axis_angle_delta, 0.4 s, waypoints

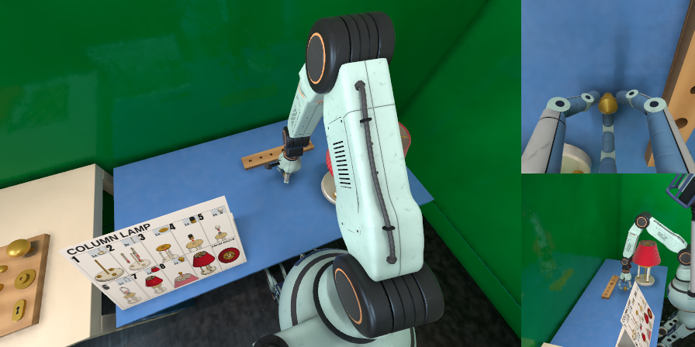R 404 -50 26, 0 0 -100, 88 -48 0, 27, tips 0 -22 147, 19 11 146, -18 11 147. Base. Head -18 61. Camera 35 189 793, 46 -15 -87, -31 -95 0

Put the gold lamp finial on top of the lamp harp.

gripper: 0.8; thumb: 0.0 0.8 -0.3; index: -1.1 -0.6 -0.4; middle: 1.2 -0.7 -0.6
base: 0.0 0.0 0.0
head: 0.2 0.0
